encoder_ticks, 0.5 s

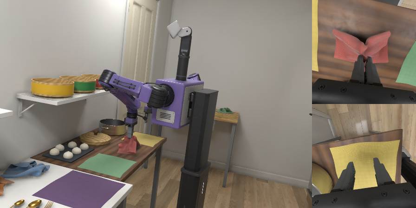R joints 136 74 21 113 -68 -74 -47, 420 -392 912, 0 0 -100, -99 -17 0, 45. L joints 102 10 59 109 -68 -69 124, 359 -19 897, 0 0 -100, -17 99 0, 8. Torso joints 814. Base. Camera -567 1549 1457, 43 -88 -18, -88 -45 11
3590,2895,2283,3337,1270,1201,1510,45,3210,2163,2722,3293,1270,1258,3462,8,814,0,0,2048

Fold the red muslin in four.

3593,2896,2283,3338,1271,1197,1511,45,3283,2194,2775,3328,1372,1197,3458,5,813,0,0,2048
